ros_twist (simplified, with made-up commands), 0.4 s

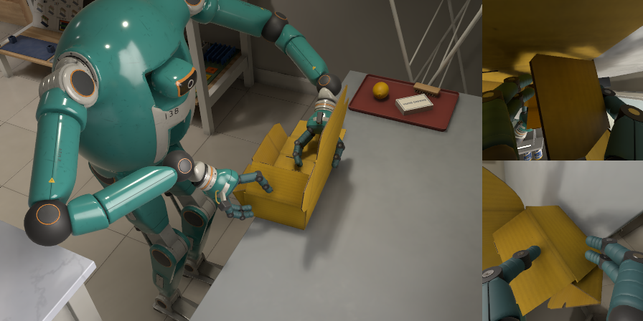R 445 -137 879, 60 45 -67, -50 -44 -74, 64, tips 0 -40 140, 12 40 142, -12 40 142. L 506 93 834, 20 -86 -48, 98 13 18, 86, tips 0 52 146, 12 -51 146, -12 -51 147. Base. Camera 896 -901 1835, -40 62 -68, 88 47 -8

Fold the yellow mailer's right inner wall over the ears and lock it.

right_twist: {linear: {x: -0.008, y: -0.003, z: -0.015}, angular: {x: -0.12, y: 0.27, z: -0.07}}
right_gripper: {position: 0.065}
right_thumb: {thumb_x: 0.000, thumb_y: -0.002, thumb_z: 0.001}
right_index: {index_x: 0.000, index_y: 0.000, index_z: 0.000}
right_middle: {middle_x: 0.000, middle_y: 0.000, middle_z: 0.000}
left_twist: {linear: {x: 0.000, y: 0.000, z: 0.000}, angular: {x: 0.00, y: 0.00, z: 0.00}}
left_gripper: {position: 0.089}
left_thumb: {thumb_x: 0.000, thumb_y: 0.003, thumb_z: -0.003}
left_index: {index_x: 0.000, index_y: 0.000, index_z: 0.000}
left_middle: {middle_x: 0.000, middle_y: 0.000, middle_z: 0.000}
cmd_vel: {linear: {x: 0.000, y: 0.000}, angular: {z: 0.000}}
